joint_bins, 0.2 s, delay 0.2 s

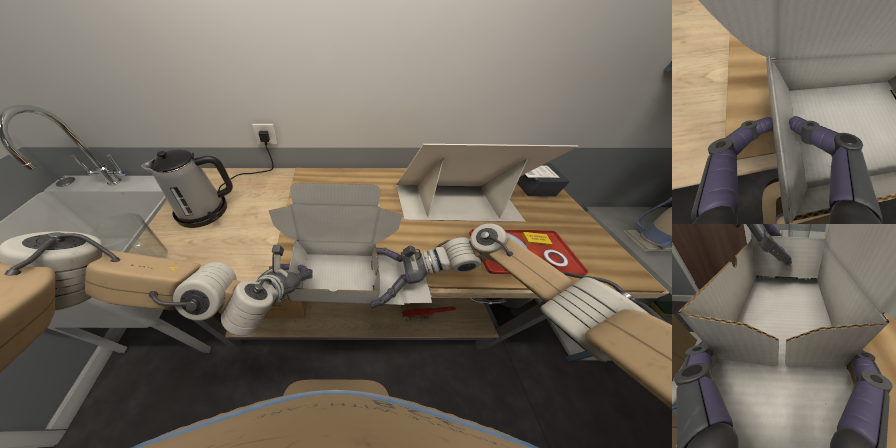R joints 41 26 -46 55 -68 21 94, 408 -97 29, 1 90 -44, 100 -1 0, 126, tips 0 -83 140, 0 79 142. L joints 64 30 -108 118 -14 -75 -152, 413 110 59, 73 -17 -67, -15 -98 9, 15, tips 0 13 141, 0 -18 143. Torso joints 626. Base. Head 0 48. Camera 95 0 594, 67 0 -75, 0 -100 0

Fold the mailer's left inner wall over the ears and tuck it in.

128 128 128 127 128 128 128 255 128 128 128 128 128 128 119 126 139 125 121 121 122 0 128 128 128 128 128 128 128 128 128 128 128 128
